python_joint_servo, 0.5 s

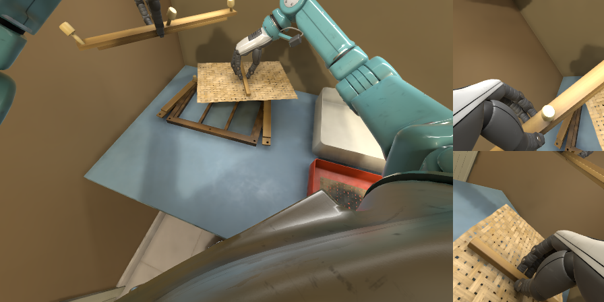R joints 70 44 -37 65 91 -84 -54, 591 -316 168, 3 6 -100, 43 90 7, 9, tips 15 33 125, 24 56 125, 7 58 126. L joints 106 -12 -63 56 44 -98 65, 597 -79 349, 6 -5 -100, -99 -13 -6, 24, tips 15 -27 124, 24 -65 125, 7 -65 125. Torso joints 292. Base. Head -26 57. Camera 137 -30 513, 49 -24 -84, -44 -90 0
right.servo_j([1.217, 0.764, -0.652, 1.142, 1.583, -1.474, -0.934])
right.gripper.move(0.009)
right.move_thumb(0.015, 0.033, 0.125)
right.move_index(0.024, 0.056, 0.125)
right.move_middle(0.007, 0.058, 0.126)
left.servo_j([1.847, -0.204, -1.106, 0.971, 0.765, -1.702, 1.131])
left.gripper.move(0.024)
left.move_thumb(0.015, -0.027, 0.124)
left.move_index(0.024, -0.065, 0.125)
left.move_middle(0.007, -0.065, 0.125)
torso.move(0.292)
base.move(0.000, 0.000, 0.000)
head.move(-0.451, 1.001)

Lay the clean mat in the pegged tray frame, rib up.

right.servo_j([1.221, 0.761, -0.654, 1.140, 1.580, -1.475, -0.932])
right.gripper.move(0.000)
right.move_thumb(0.019, 0.048, 0.120)
right.move_index(0.022, 0.046, 0.122)
right.move_middle(0.006, 0.054, 0.124)
left.servo_j([1.846, -0.202, -1.105, 0.969, 0.765, -1.699, 1.128])
left.gripper.move(0.009)
left.move_thumb(0.016, -0.045, 0.119)
left.move_index(0.023, -0.056, 0.122)
left.move_middle(0.006, -0.058, 0.122)
base.move(0.027, 0.029, 0.023)
